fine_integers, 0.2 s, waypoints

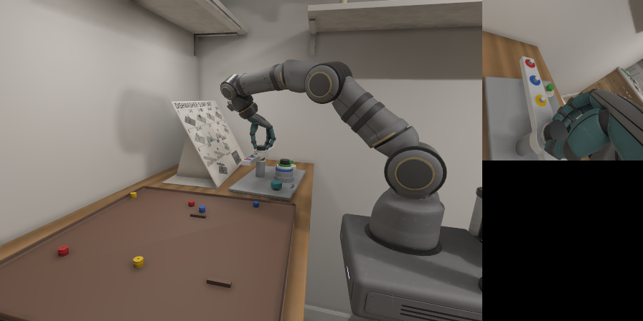R 440 -265 124, 1 0 -100, -88 -48 -1, 25, tips 12 20 104, 21 56 105, 5 59 106. Base. Camera 265 622 283, 26 -94 -23, -96 -27 3
44044,-26543,12368,-27038,15952,-201,2468,1151,2038,10427,2113,5604,10539,522,5927,10576,0,0,0

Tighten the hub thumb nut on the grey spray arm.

43963,-26361,12379,-27389,15370,-99,2321,1150,2032,10427,2120,5613,10540,522,5924,10578,-15,22,-1
